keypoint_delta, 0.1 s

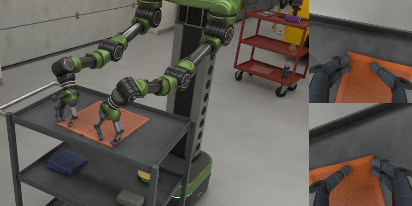R -324 786 1362, -15 98 -12, -76 -3 65, 40, tips 0 -29 145, 12 28 146, -12 28 146. L -126 785 1244, -3 98 -18, -93 4 36, 40, tips 0 29 145, 12 -28 146, -12 -28 146. Camera 1637, 4 44 90, 100 -8 0

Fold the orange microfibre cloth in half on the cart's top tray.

R502503498494500506507501496t500504500i500496500m500495500 L498503501509500497492500504t500495500i500505500m500505500
